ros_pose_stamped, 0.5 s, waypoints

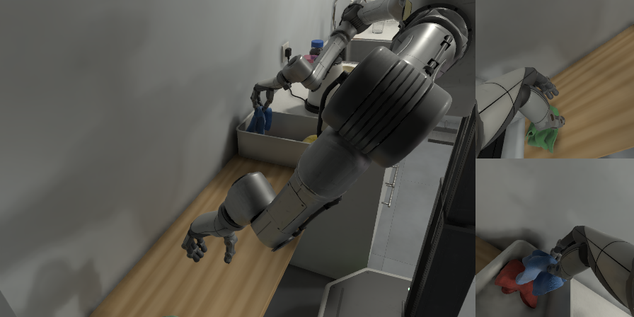R 609 -261 184, 22 -1 -98, 97 -5 22, 8, tips 17 39 135, 25 62 136, 7 63 136, -11 55 132. L 451 500 183, 0 0 -100, -100 0 0, 49, tips 13 -18 134, 25 -83 136, 7 -84 136, -11 -84 131. Camera 139 1014 818, 35 -77 -54, -92 -38 -6
right_pose: {position: {x: 0.6090, y: -0.2612, z: 0.1835}, orientation: {x: 0.721, y: 0.684, z: 0.077, w: 0.080}}
right_gripper: {position: 0.0076}
right_thumb: {thumb_x: 0.0166, thumb_y: 0.0388, thumb_z: 0.1347}
right_index: {index_x: 0.0254, index_y: 0.0624, index_z: 0.1359}
right_middle: {middle_x: 0.0068, middle_y: 0.0629, middle_z: 0.1362}
right_ring: {ring_x: -0.0113, ring_y: 0.0554, ring_z: 0.1318}
left_pose: {position: {x: 0.4507, y: 0.5002, z: 0.1832}, orientation: {x: 0.708, y: -0.706, z: -0.001, w: 0.000}}
left_gripper: {position: 0.0493}
left_thumb: {thumb_x: 0.0132, thumb_y: -0.0181, thumb_z: 0.1343}
left_index: {index_x: 0.0246, index_y: -0.0834, index_z: 0.1357}
left_middle: {middle_x: 0.0066, middle_y: -0.0836, middle_z: 0.1356}
left_ring: {ring_x: -0.0114, ring_y: -0.0840, ring_z: 0.1310}

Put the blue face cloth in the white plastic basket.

right_pose: {position: {x: 0.6272, y: -0.2633, z: 0.1647}, orientation: {x: 0.711, y: 0.675, z: 0.135, w: 0.140}}
right_gripper: {position: 0.0005}
right_thumb: {thumb_x: 0.0194, thumb_y: 0.0613, thumb_z: 0.1260}
right_index: {index_x: 0.0230, index_y: 0.0489, index_z: 0.1306}
right_middle: {middle_x: 0.0062, middle_y: 0.0547, middle_z: 0.1325}
right_ring: {ring_x: -0.0113, ring_y: 0.0547, ring_z: 0.1315}
left_pose: {position: {x: 0.4506, y: 0.5002, z: 0.1833}, orientation: {x: 0.708, y: -0.706, z: -0.002, w: 0.000}}
left_gripper: {position: 0.0494}
left_thumb: {thumb_x: 0.0128, thumb_y: -0.0179, thumb_z: 0.1342}
left_index: {index_x: 0.0246, index_y: -0.0835, index_z: 0.1357}
left_middle: {middle_x: 0.0066, middle_y: -0.0837, middle_z: 0.1356}
left_ring: {ring_x: -0.0114, ring_y: -0.0842, ring_z: 0.1310}
